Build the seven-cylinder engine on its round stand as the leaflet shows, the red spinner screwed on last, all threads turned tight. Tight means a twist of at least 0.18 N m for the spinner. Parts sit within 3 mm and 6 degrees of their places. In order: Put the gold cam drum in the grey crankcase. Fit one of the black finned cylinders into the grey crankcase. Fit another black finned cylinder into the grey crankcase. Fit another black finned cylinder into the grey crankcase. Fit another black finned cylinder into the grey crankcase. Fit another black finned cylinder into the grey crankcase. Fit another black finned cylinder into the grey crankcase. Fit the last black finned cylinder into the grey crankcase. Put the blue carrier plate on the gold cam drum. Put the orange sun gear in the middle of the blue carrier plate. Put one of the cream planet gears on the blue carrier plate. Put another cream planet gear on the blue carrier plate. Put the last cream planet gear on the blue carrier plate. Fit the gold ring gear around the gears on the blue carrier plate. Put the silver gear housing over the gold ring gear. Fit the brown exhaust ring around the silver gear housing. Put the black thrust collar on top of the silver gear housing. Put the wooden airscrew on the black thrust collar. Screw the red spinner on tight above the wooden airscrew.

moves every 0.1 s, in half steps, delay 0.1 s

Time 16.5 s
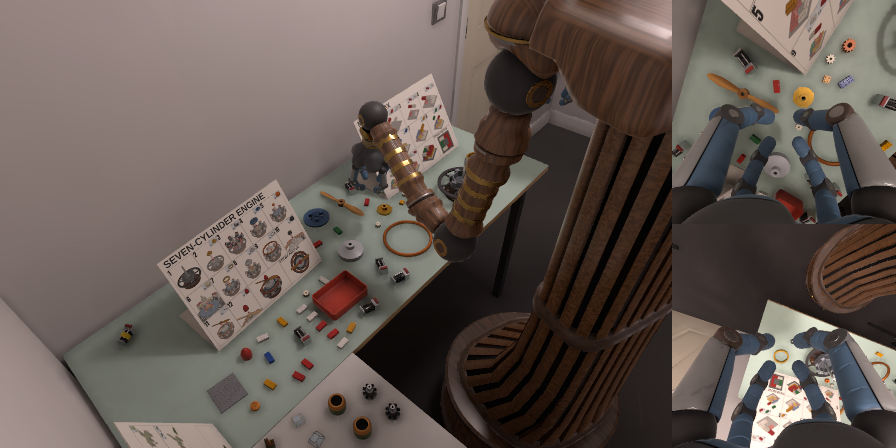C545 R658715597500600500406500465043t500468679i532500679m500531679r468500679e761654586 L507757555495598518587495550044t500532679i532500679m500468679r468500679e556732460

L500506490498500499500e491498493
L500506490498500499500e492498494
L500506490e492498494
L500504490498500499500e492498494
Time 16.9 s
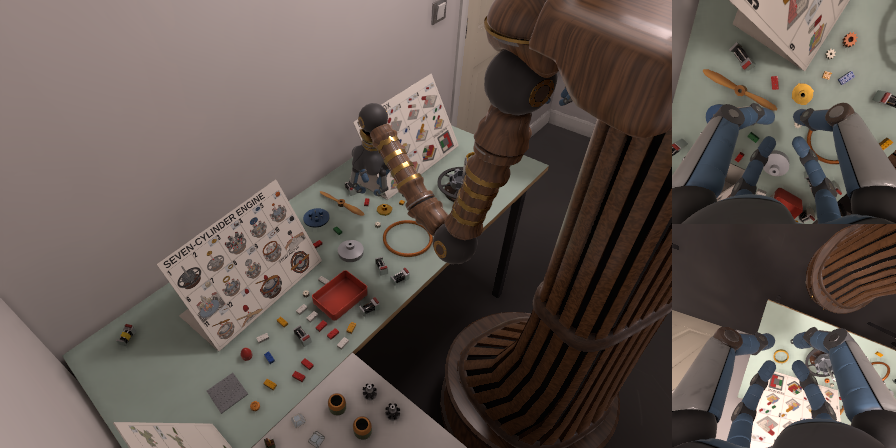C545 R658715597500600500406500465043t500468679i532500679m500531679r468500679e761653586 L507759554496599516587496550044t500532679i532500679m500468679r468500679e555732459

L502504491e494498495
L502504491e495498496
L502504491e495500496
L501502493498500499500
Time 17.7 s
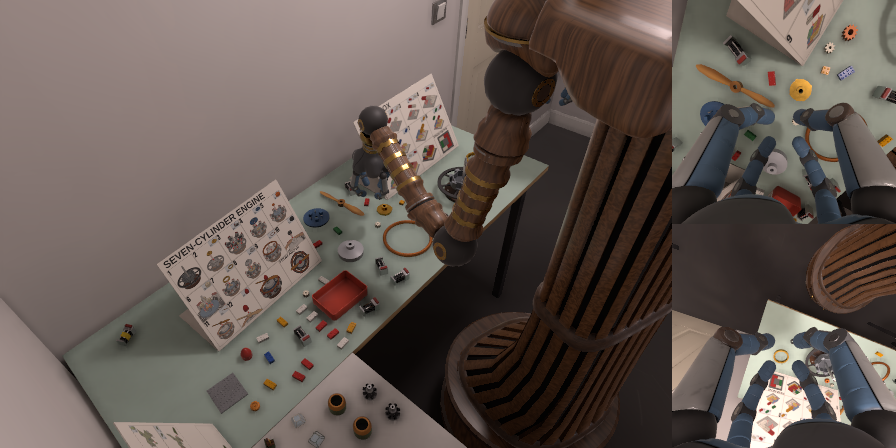C545 R658715597500600500406500465043t500468679i532500679m500531679r468500679e761654586 L507760552497599515587496550044t500532679i532500679m500468679r468500679e555732457

hold
hold
hold
Le480494490
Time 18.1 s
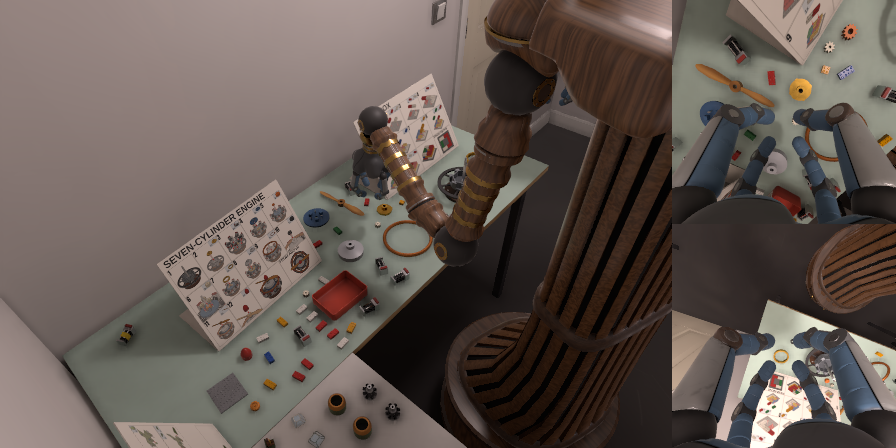C545 R658715597500600500406500465043t500468679i532500679m500531679r468500679e761654586 L507760551497599515587496550044t500532679i532500679m500468679r468500679e555732457

Le459490478
Le447488471
L500500497500500500500e444484471
Le443482473
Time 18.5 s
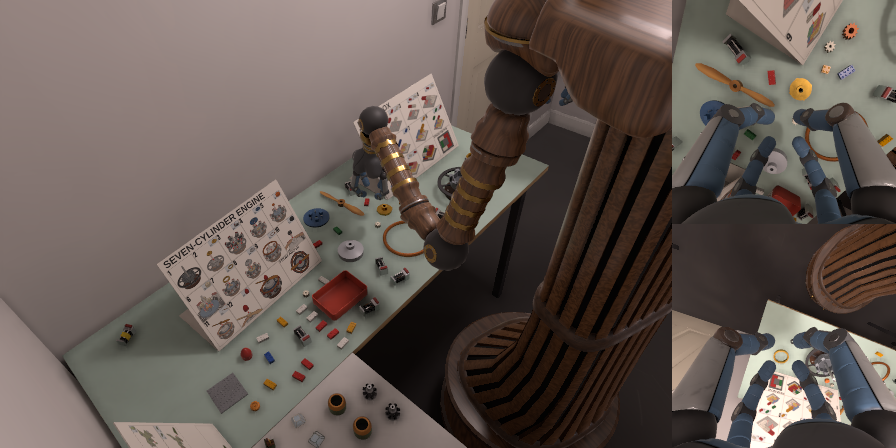C545 R658716596500600500406500465043t500468679i532500679m500531679r468500679e761654586 L507760551496599514587496550044t500532679i532500679m500468679r468500679e549730453

Le444480474
Le444478474
Le443476476
Le442474477
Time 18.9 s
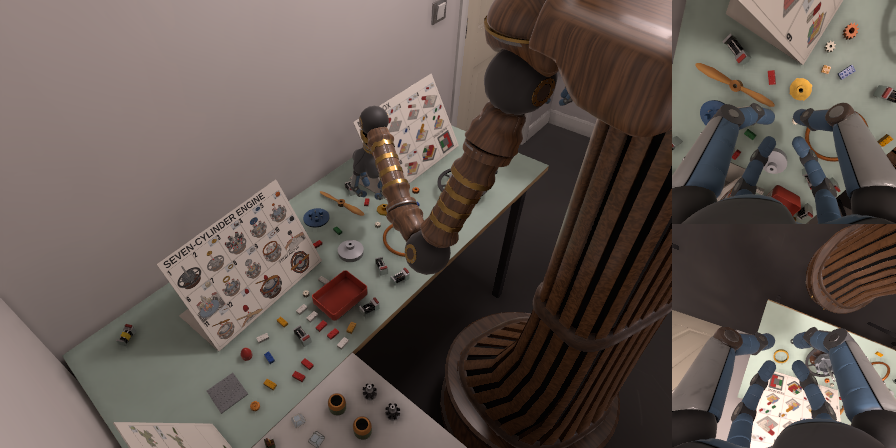C545 R658715597500600500406500465043t500468679i532500679m500531679r468500679e761653586 L507760551496599514587497550044t500532679i532500679m500468679r468500679e536726447

Le442472480
Le444468481
Le442466483
Le443464486
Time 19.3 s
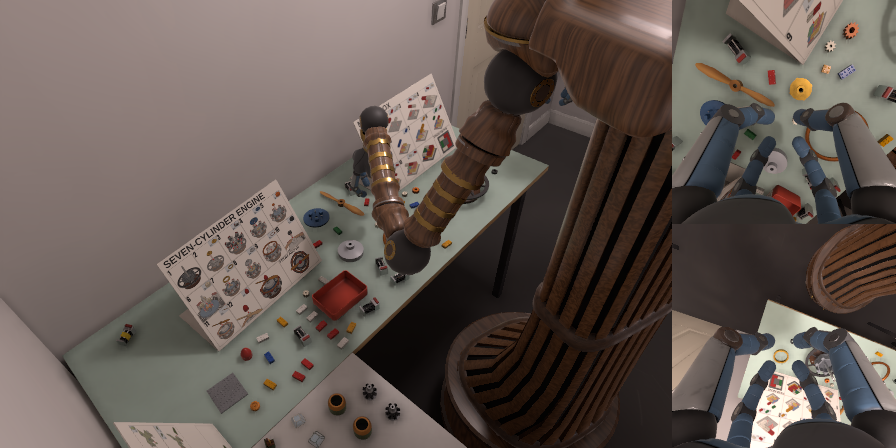C545 R658715596500600500406500465043t500468679i532500679m500531679r468500679e761653586 L507760551496599514587497550044t500532679i532500679m500468679r468500679e520717441

Le443464488
Le445460490
Le445458492
Le444456494
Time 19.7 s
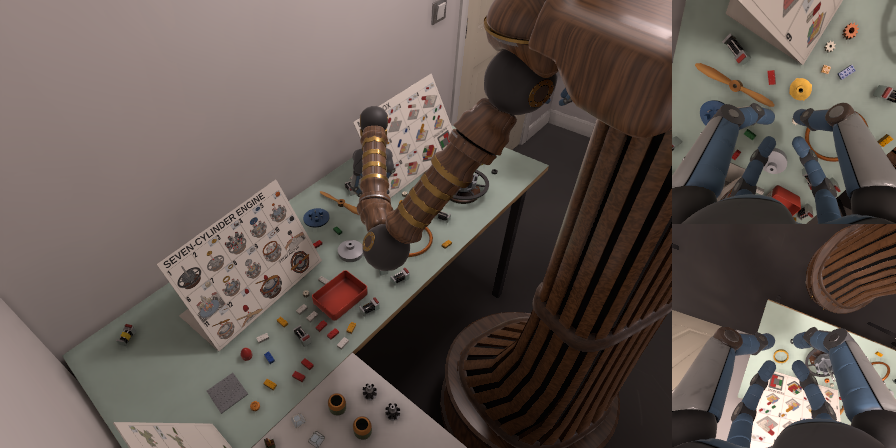C545 R658715596500600500406500465043t500468679i532500679m500531679r468500679e761653586 L507760551496599514587497550044t500532679i532500679m500468679r468500679e511711439

Le446454498
Le447452499
Le449450500
Le451450505
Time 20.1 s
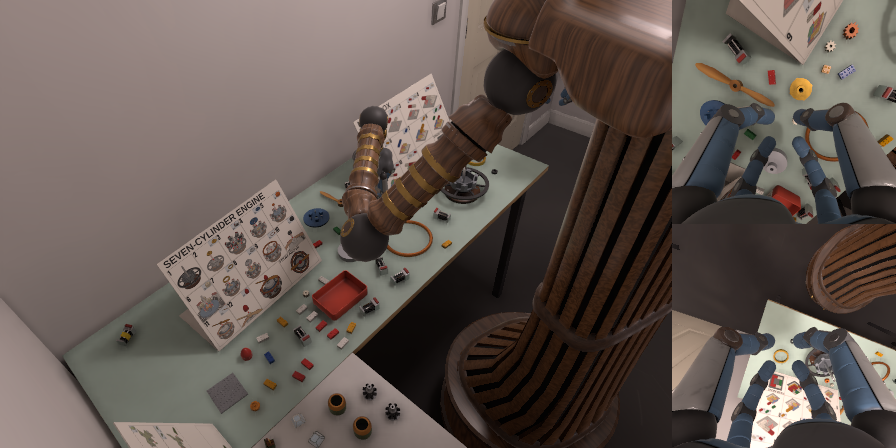C545 R658715596500600500406500465043t500468679i532500679m500531679r468500679e761653586 L507761551496599514587497550044t500532679i532500679m500468679r468500679e499701438

Le451448507
Le453446509
Le456444511
Le456442514
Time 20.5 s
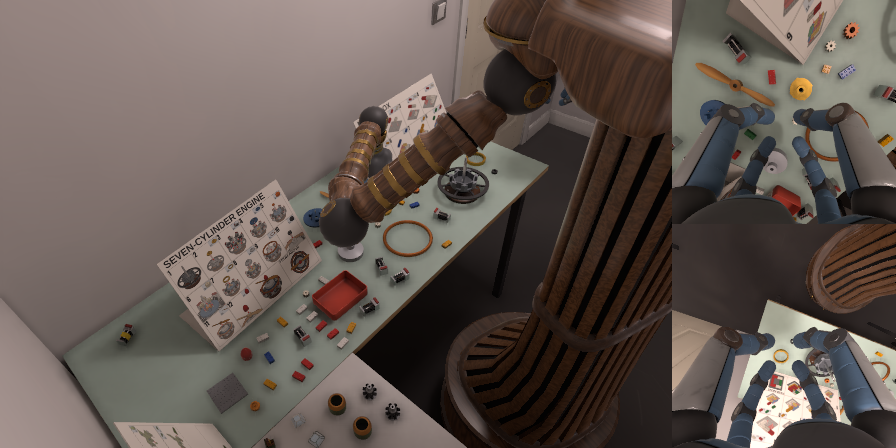C545 R658715596500600500407500465043t500468679i532500679m500531679r468500679e761653586 L507760551496599514587497550044t500532679i532500679m500468679r468500679e486686440

Le458442518
Le460440519
Le467446520
hold
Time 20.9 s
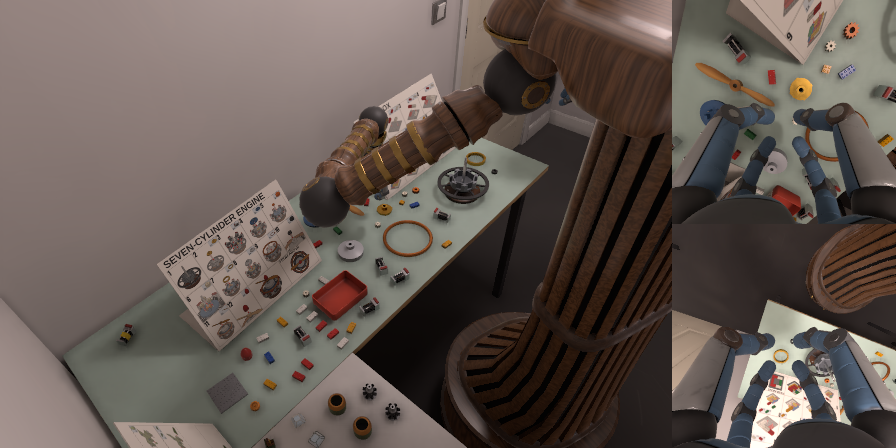C545 R658715596500600500406500465043t500468679i532500679m500531679r468500679e761653586 L507760551496599514587497550044t500532679i532500679m500468679r468500679e479676443

hold
hold
hold
hold
R501498498e498500506 Le495500503
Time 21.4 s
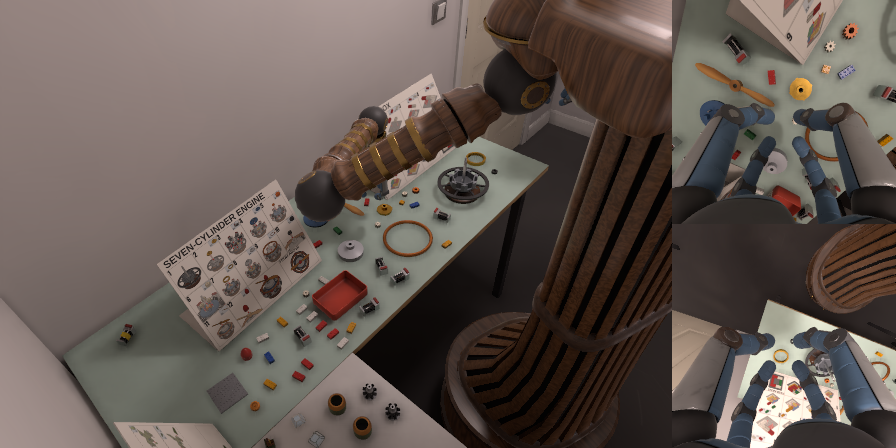C545 R658715596500600500406500465043t500468679i532500679m500531679r468500679e761653586 L507760551496599514587496550044t500532679i532500679m500468679r468500679e477673444

Re498504509 L501498498e492506504
Re498510509 Le492514504
Re497514510 Le493518502
Re497516510 Le492518504
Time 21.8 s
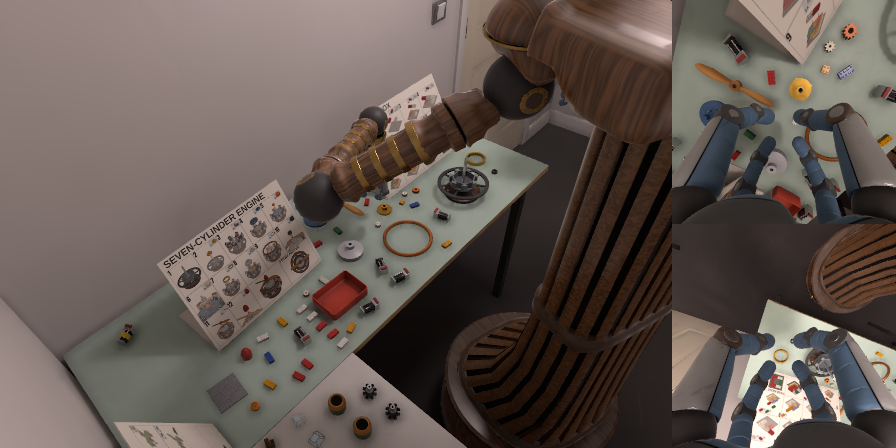C545 R658715596500600500407500465043t500468679i532500679m500531679r468500679e761654586 L507760551496599514587496550044t500532679i532500679m500468679r468500679e476674444

Re496518512 Le492520504
Re496518512 Le492522504
Re496516512 Le492520504
Re495516509 Le492518504
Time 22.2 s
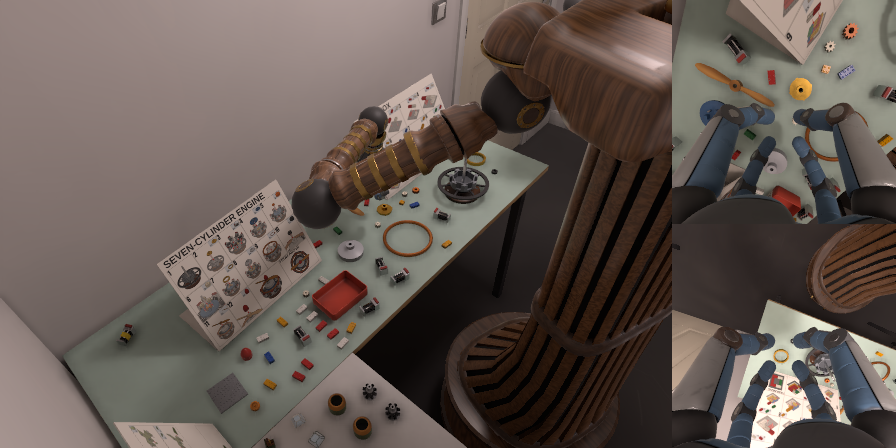C545 R658715596500600500406500465043t500468679i532500679m500531679r468500679e761658588 L507760551496599514587496550044t500532679i532500679m500468679r468500679e474679444

R500500497e495514509 L500500497e493516505
Re497510508 Le495514506
R501500498 L501500498
hold
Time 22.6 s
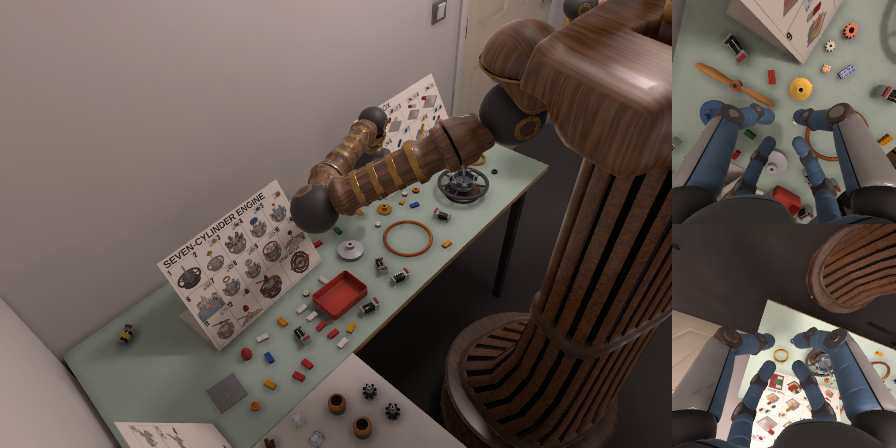C545 R658715596500600500406500465043t500468679i532500679m500531679r468500679e760661590 L507760551496599514587496550044t500532679i532500679m500468679r468500679e473682444

hold
hold
hold
B498497503
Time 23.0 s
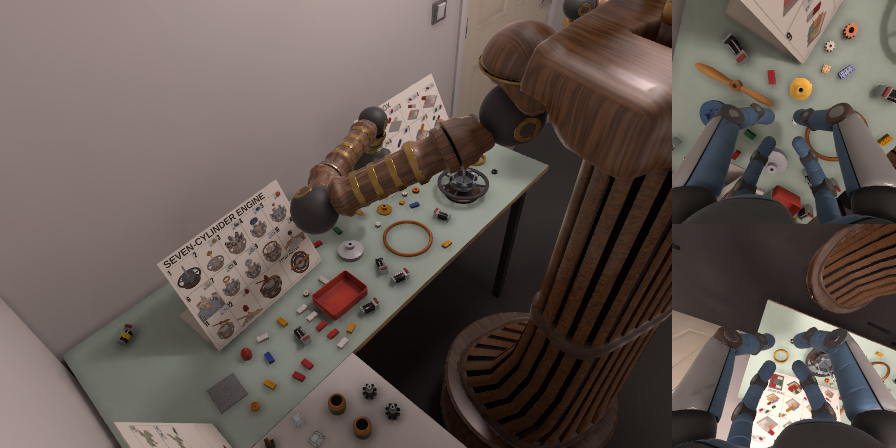C545 R658715596500600500406500465043t500468679i532500679m500531679r468500679e760661590 L507760551496599514587496550044t500532679i532500679m500468679r468500679e473682444

B491488511
B482477521
B476471527
B477472525
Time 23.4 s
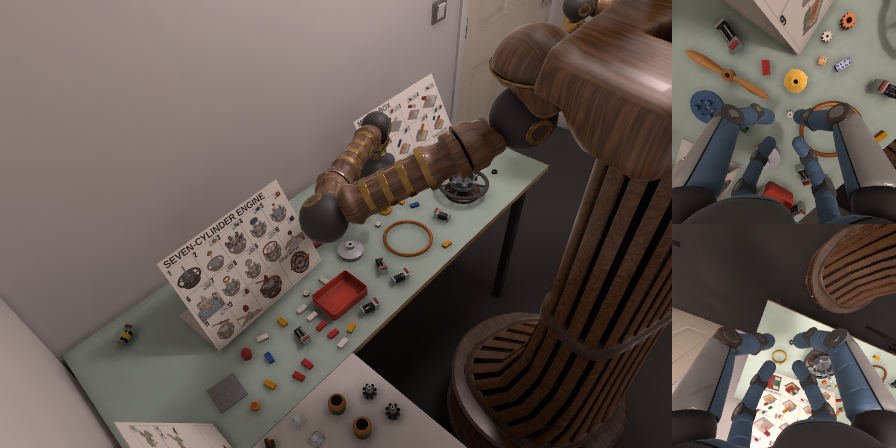C545 R659715596501600500408501460043t500468679i532500679m500531679r468500679e762661592 L511761544496599514584496554044t500532679i532500679m500468679r468500679e480682437

B484481517
hold
hold
hold
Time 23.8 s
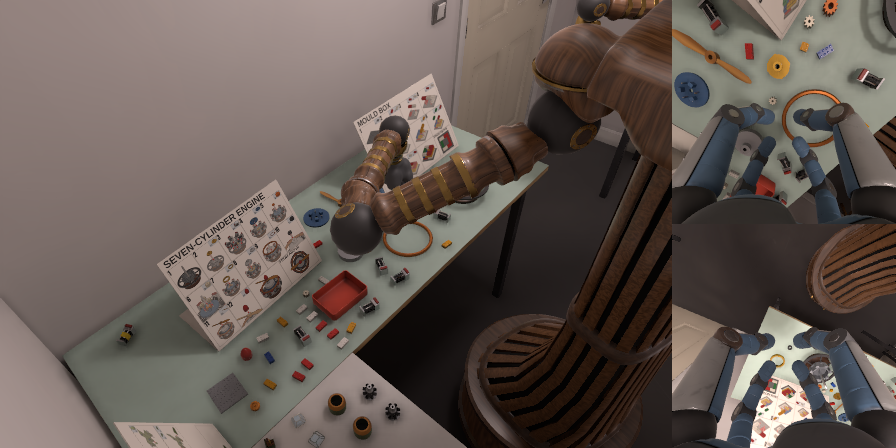C545 R665715594499600500410500457043t500468679i532500679m500531679r468500679e766661596 L519760536494599514582497557044t500532679i532500679m500468679r468500679e493682426

hold
hold
hold
hold
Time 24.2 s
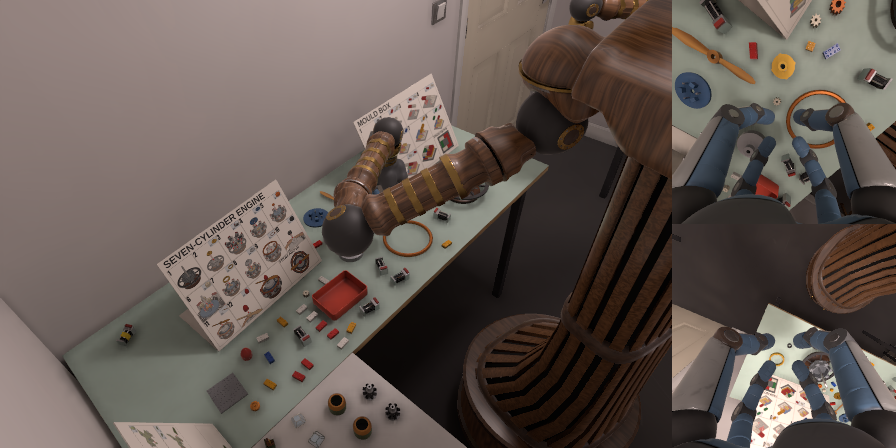C545 R662715594500600500410500457043t500468679i532500679m500531679r468500679e765661597 L516761536495599514582496557044t500532679i532500679m500468679r468500679e492682426

hold
hold
hold
L501502506500508500500t500496500i496500500m500504500r504500500
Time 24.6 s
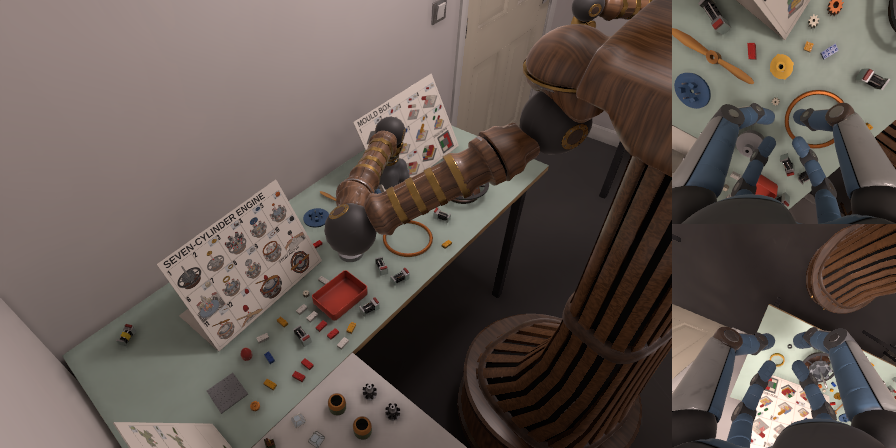C545 R663716594500600500410500457043t500468679i532500679m500531679r468500679e766661596 L517761536495599514582496557044t500532679i532500679m500468679r468500679e492682427

L502506517498518499500t500495500i495500500m500505500r505500500
L505510527496530499500t500498500i498500500m500502500r502500500
L502512532496540499500t500494497i491500496m500509496r509500496
L502514537496550499500t500499500i498500500m500501500r501500500e483472558
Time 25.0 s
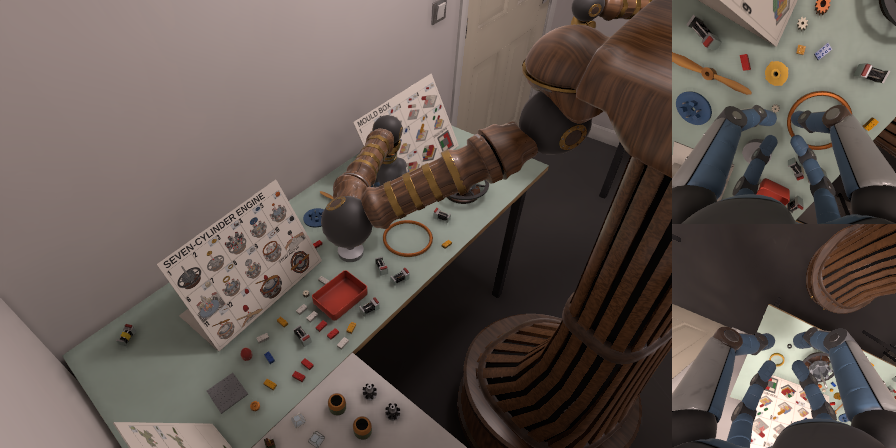C545 R663715594500600500410500457043t500468679i532500679m500531679r468500679e766661596 L517763541498599512591497542037t500528679i528500679m500472679r472500679e491681431

L502514540494560501500t500495498i493500497m500507497r507500497e481466569
L502516542493572502500t500493497i489500495m500511495r511500495e484466579
L503518545492578501500t500490495i485500492m500515492r515500492e489472585
L501518544493574502500t500504502i506500503m500495503r495500503e493472583
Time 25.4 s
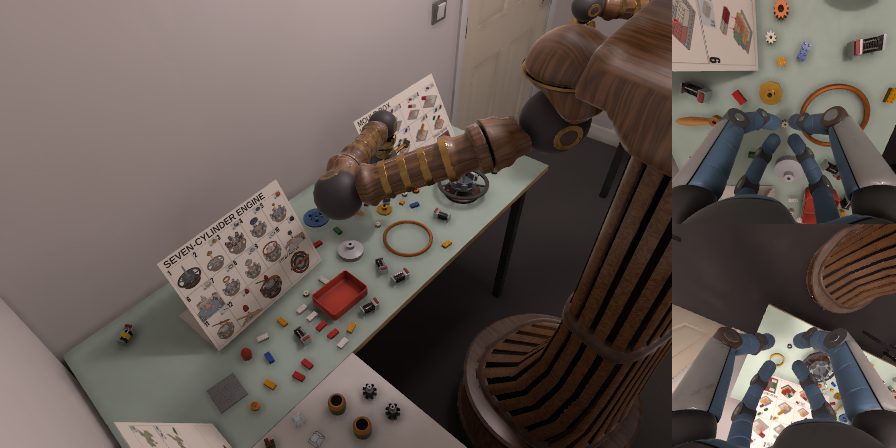C545 R663715594500600500410500457043t500468679i532500679m500531679r468500679e766661596 L518767550502600506600498494020t500521676i518500675m500481675r481500675e487674446

L504518541495566503500
L501518534496556505500
L503520528498544503500
L501520518498532503500
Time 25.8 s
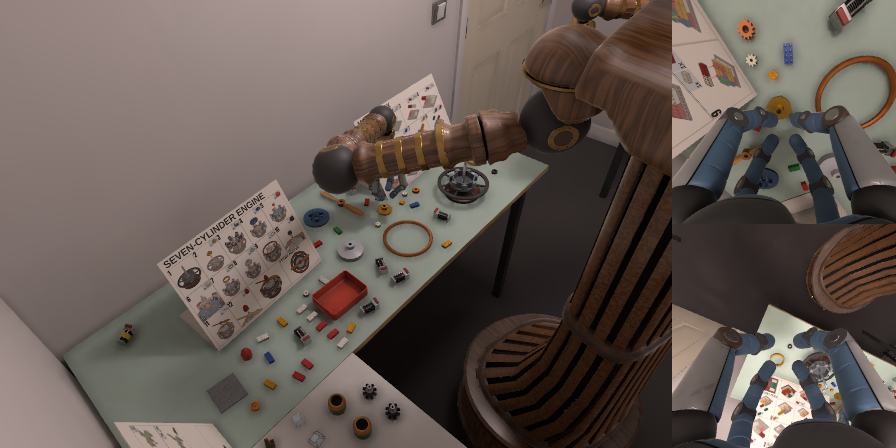C545 R663716594500600500410500457043t500468679i532500679m500531679r468500679e766661596 L518771559501600501586499449032t500527678i526500678m500475678r475500678e486670462

L501520511500522503500m500499500r499500500
L502518504502510501500
L501514498
L501510496
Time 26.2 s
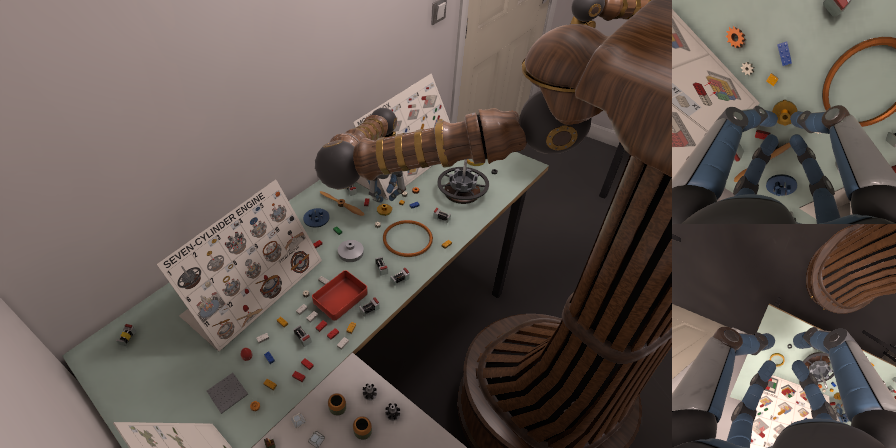C545 R663716594500600500410500457043t500468679i532500679m500531679r468500679e766661596 L518776561500600500578500437034t500527679i527500679m500474679r474500679e487671467

hold
L500500497
hold
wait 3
L503498500e500492513
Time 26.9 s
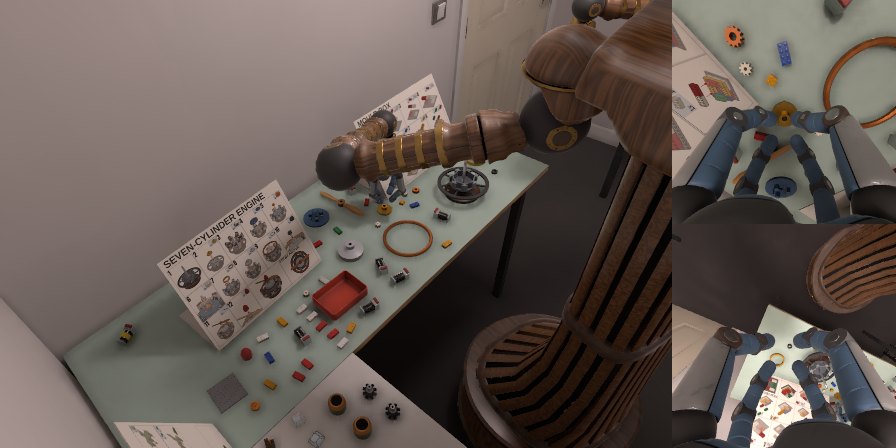C545 R663716594500600500410500457043t500468679i532500679m500531679r468500679e766661596 L518777561500600500578500438034t500527679i527500679m500474679r474500679e488672467

Le500494513
hold
hold
hold
L498508496
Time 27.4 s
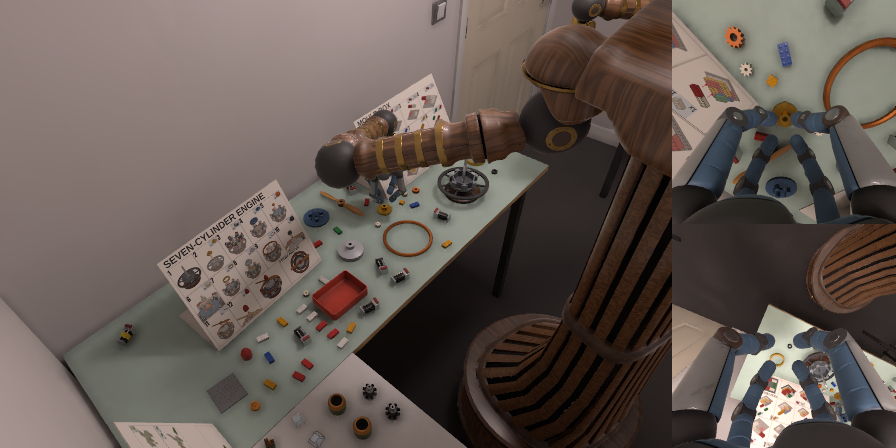C545 R663716594500600500410500457043t500468679i532500679m500531679r468500679e766661596 L518777561500600500578500438034t500527679i527500679m500474679r474500679e487671468

L495520496
L495528496
L497532498
L498530496
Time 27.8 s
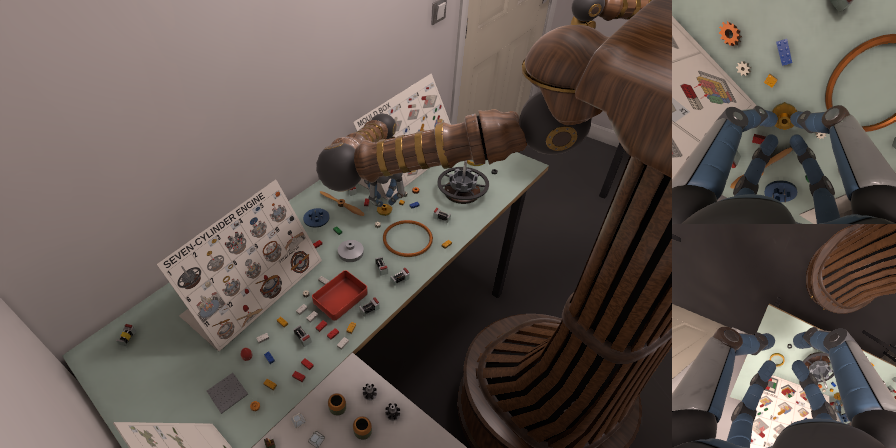C545 R663715594500600500410500457043t500468679i532500679m500531679r468500679e766661596 L518781561500600500578500438034t500527679i527500679m500474679r474500679e488673468

L501526496
L501518498
L501510498
L501504498
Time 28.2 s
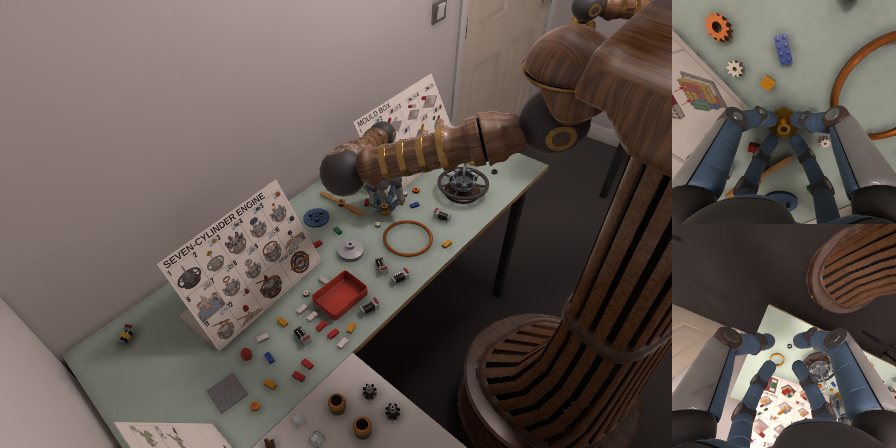C545 R663715594500600500410500457043t500468679i532500679m500531679r468500679e766661596 L517787561500600500578500438034t500527679i527500679m500474679r474500679e490677468

hold
L501500498
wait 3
Lt500496500i495500500m500504500r504500500
hold
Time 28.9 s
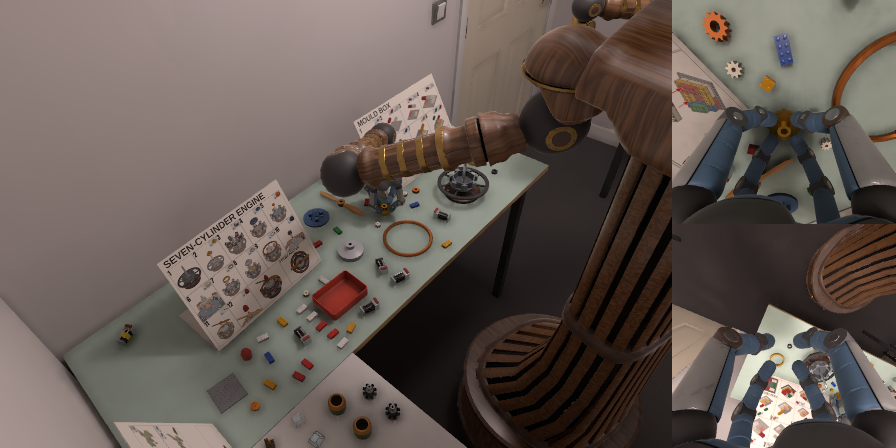C545 R663716594500600500410500457043t500468679i532500679m500531679r468500679e766661596 L517788561500600500578500438034t500527679i527500679m500474679r474500679e490678468

Lt500496500i495500500m500505500r505500500
Lt500496500i495500500m500505500r505500500
Lt500496500i495500500m500505500r505500500
Lt500496500i495500500m500505500r505500500
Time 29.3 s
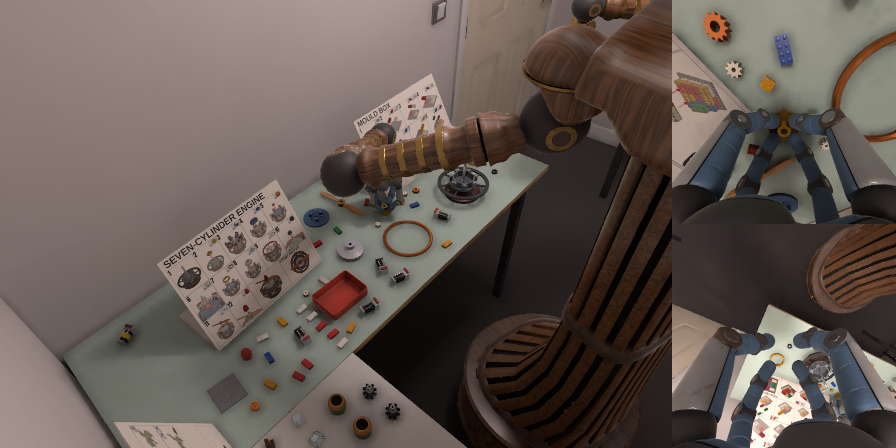C545 R663716594500600500410500457043t500468679i532500679m500531679r468500679e766661596 L518788561500600500578500438025t500522679i522500679m500478679r478500679e490678468

Lt500496500i494500500m500505500r505500500
Lt500496501i499500500m500505500r501500500
Lt500498499i496500498m500504498r504500498
Lt500494496i489500494m500510494r511500494
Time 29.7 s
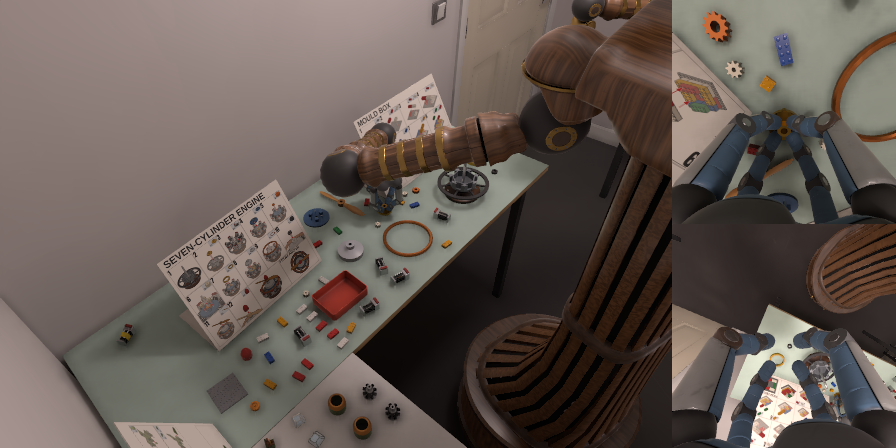C545 R663715594500600500410500457043t500468679i532500679m500531679r468500679e766661596 L518787561500600500578500438017t500519679i518500680m500482680r481500680e490678468

Lt500490493i482500490m500517489r518500490
Lt500489493i481500489m500518489r519500489
Li482500489m500517490
Lr517500490
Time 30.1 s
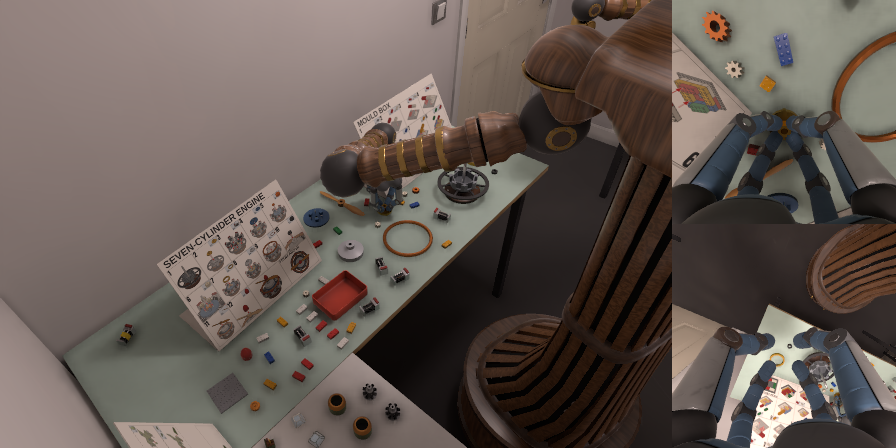C545 R663716594500600500410500457043t500468679i532500679m500531679r468500679e766661596 L517788561500600500578500438015t500518678i517500679m500484678r483500679e490678468

Li483500490
hold
hold
L500488497
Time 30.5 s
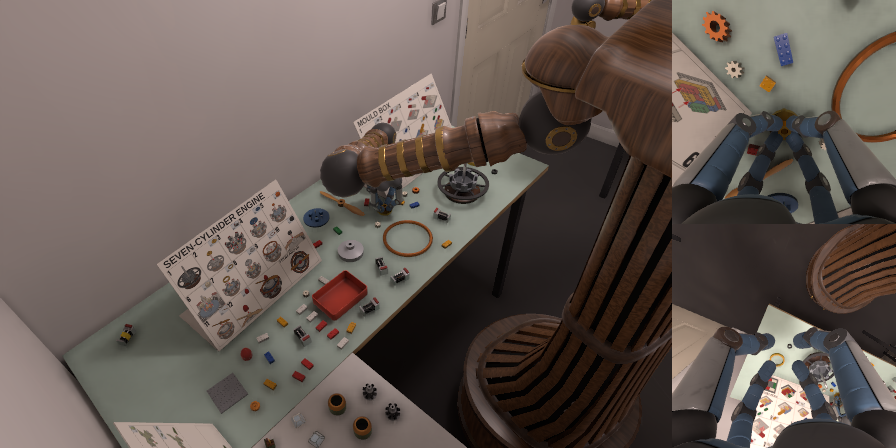C545 R663715594500600500410500457043t500468679i532500679m500531679r468500679e766661596 L518788561500600500578500438015t500518678i517500679m500484678r483500679e490678468

L500476497e497484508
L500468500
L503462500500502500500
L512454501500510500500
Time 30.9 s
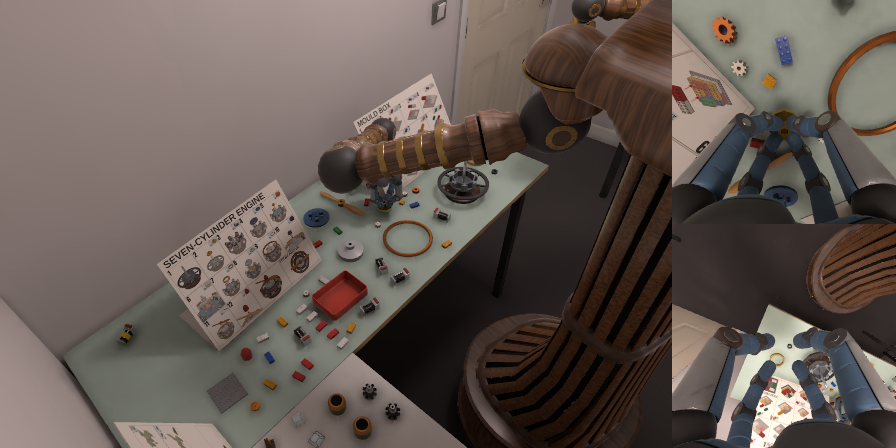C545 R663716594500600500410500457043t500468679i532500679m500531679r468500679e766661596 L517782561500600500578500438015t500518678i517500679m500484678r483500679e489675468

L523446503500520500500
L539442508500530500500e493458528
L559440513498538499500
L573440517497548500500
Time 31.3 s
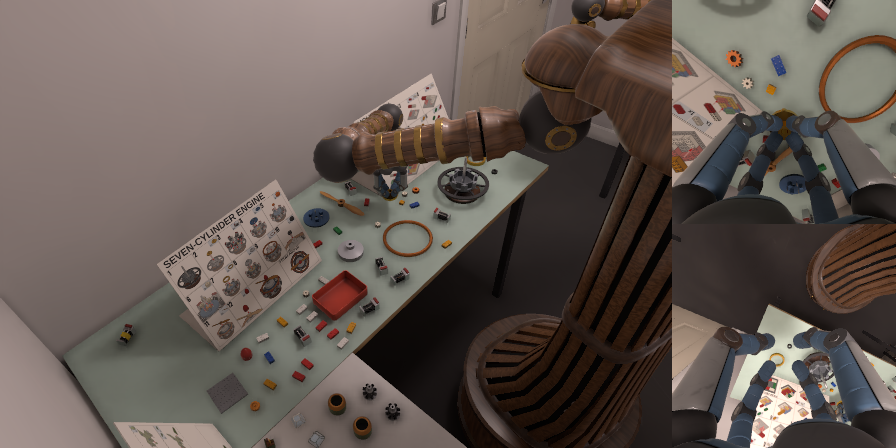C545 R663715594500600500410500457043t500468679i532500679m500531679r468500679e766661596 L524771563500600501566500424015t500518678i517500679m500484678r483500679e487668470

L584442520499558502500
L594444523500568500500e511462567
L600446522498576499500e516458576
L602446522498578499500e522462579
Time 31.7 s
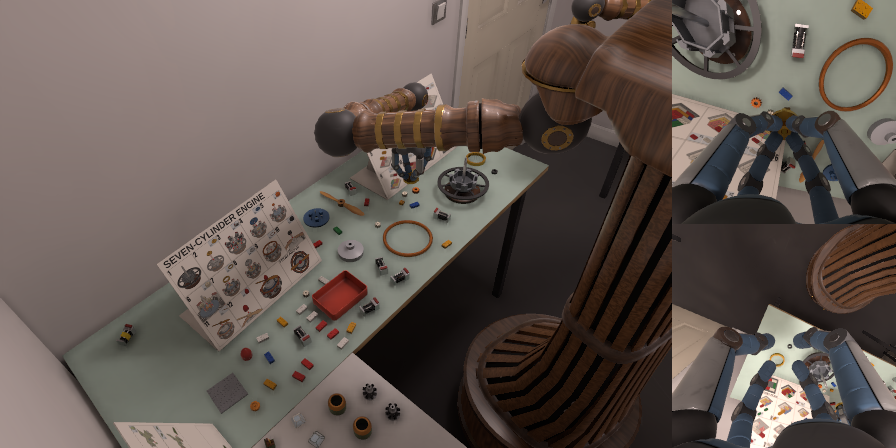C545 R663716594500600500410500457043t500468679i532500679m500531679r468500679e766661596 L543758568499600500524500403015t500518678i516500679m500484678r483500679e488659482

L603446525498578499500e528466581
L601448523498576499500e533464582
L597452523498570499500e538470581
L592456522501560498500e538478571
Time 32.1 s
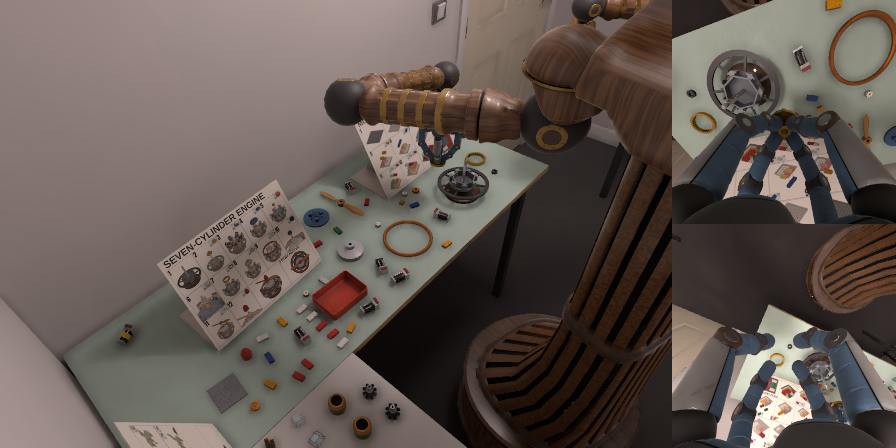C545 R663716594500600500410500457043t500468679i532500679m500531679r468500679e766661596 L566747573499600499465499406015t500518678i516500679m500484678r483500679e494650500

L586466519501552498500e541486565
L576482516500540500500e540496559
L564498512498530499500e539504554
L542516508500520497500e527514534
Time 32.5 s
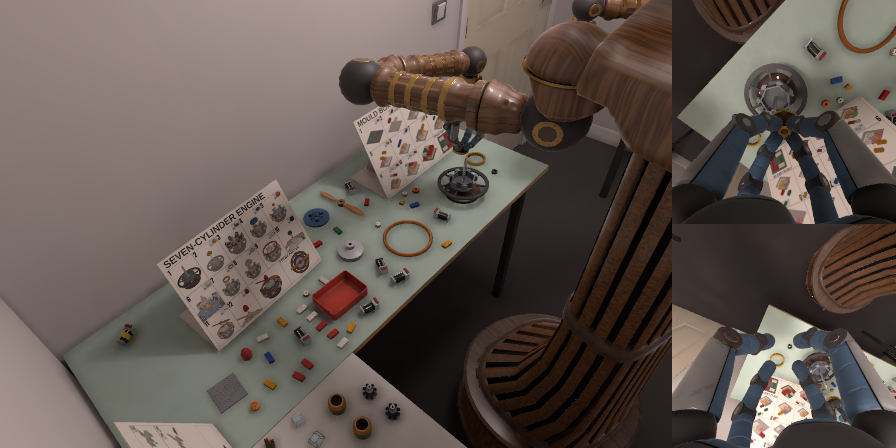C545 R663716594500600500410500457043t500468679i532500679m500531679r468500679e766660596 L584741578499600499434499425015t500518678i517500679m500484678r483500679e503646514

L520528503501512498500
L506528499501506498500
L501518496i483501490m500516491r518500489
L499510494
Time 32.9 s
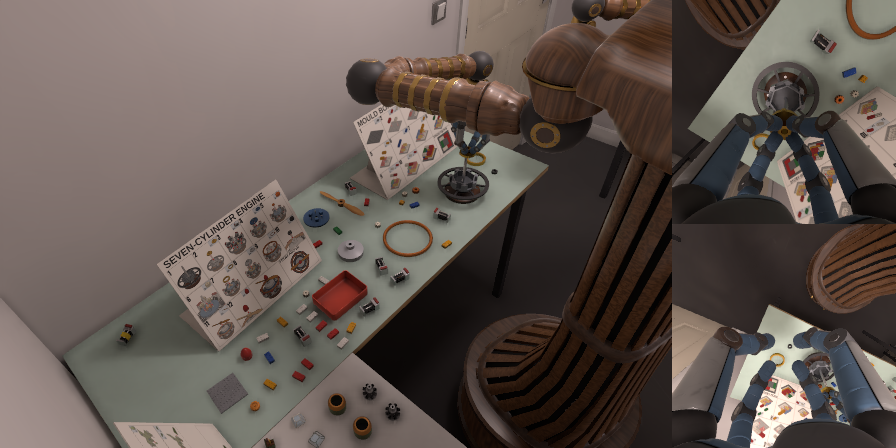C545 R663716594500600500410500457043t500468679i532500679m500531679r468500679e766661597 L589747579500600499428499431015t500518678i517500679m500484678r483500679e507649519

L500506497
hold
hold
hold
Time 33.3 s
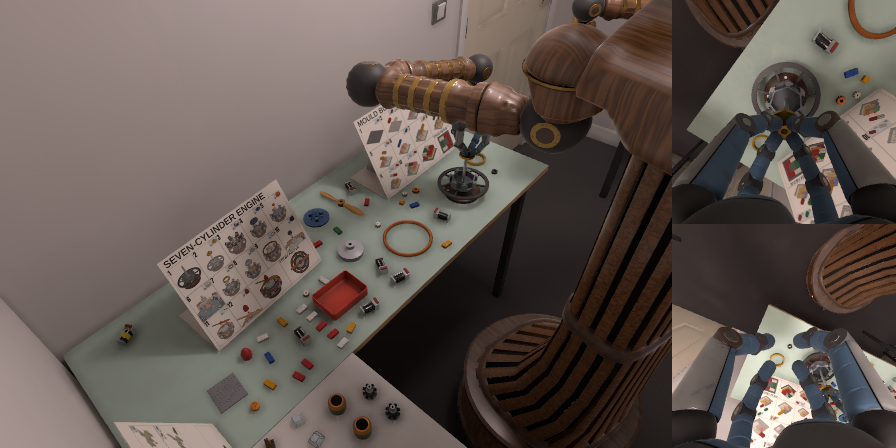C545 R663716594500600500410500457043t500468679i532500679m500531679r468500679e766661596 L589748579500600499428500431015t500518678i517500679m500484678r483500678e507651519

hold
hold
hold
L498498496
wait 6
L497502495502502501500
L493506492503504500500
